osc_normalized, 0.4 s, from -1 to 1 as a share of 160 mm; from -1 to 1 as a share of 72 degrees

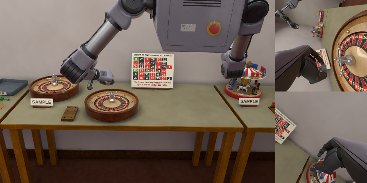R 532 -330 439, 15 -14 -98, 99 -3 16, 10, tips 15 29 124, 22 64 126, 5 44 74, -11 40 66, -27 38 59. L 446 364 178, 74 -2 -67, -11 98 -15, 10, tips 15 -28 124, 22 -62 125, 5 -45 63, -12 -43 56, -28 -40 51. Base. Camera -904 227 764, 90 -3 -43, -2 -100 3

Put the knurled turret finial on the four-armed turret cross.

[0.000, 0.000, 0.000, 0.000, 0.000, 0.000, 0.80, 0.000, 0.000, 0.000, 0.000, 0.000, 0.000, 0.000, 0.000, 0.000, 0.000, 0.000, 0.000, 0.000, 0.000, 0.000, 0.000, 0.000, 0.000, 0.000, 0.000, 0.000, 1.00, 0.000, 0.000, 0.000, 0.000, 0.000, 0.000, 0.000, 0.000, 0.000, 0.000, 0.000, 0.000, 0.000, 0.000, 0.000, -0.096, -0.143, 0.000]
